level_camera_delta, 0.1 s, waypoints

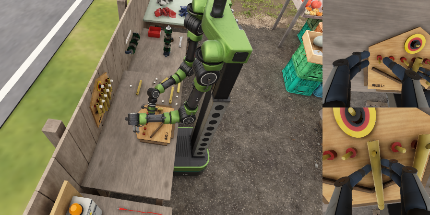R -23 1383 967, 1 100 4, 16 -4 99, 21, tips 0 -19 145, 12 18 146, -12 19 146. L -123 1312 814, 0 100 0, 15 0 99, 29, tips 0 24 145, 12 -23 147, -12 -23 146. Base. Camera 2225, 3 79 61, 100 -4 0

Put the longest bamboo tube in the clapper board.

R497469508500500500505t500497500i500503500m500503500 L500500501500499500501t500500500i500499500m500499501 B500500500
